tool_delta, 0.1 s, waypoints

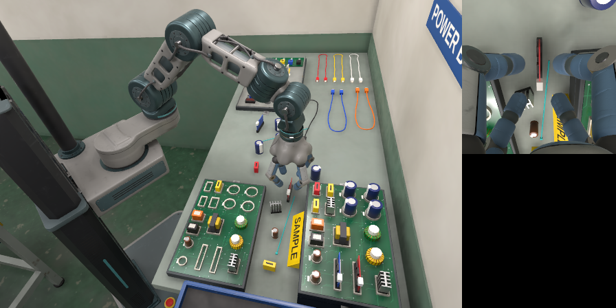R 97 649 580, 0 100 0, 44 0 -90, 50, tips 0 -34 158, 34 0 157, 0 35 158, -34 0 158. Base. Camera 1531, -8 68 73, 99 12 0

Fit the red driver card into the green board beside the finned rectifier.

R500499503500501500501t500500500i500500500m500500500r500500500 B500500500
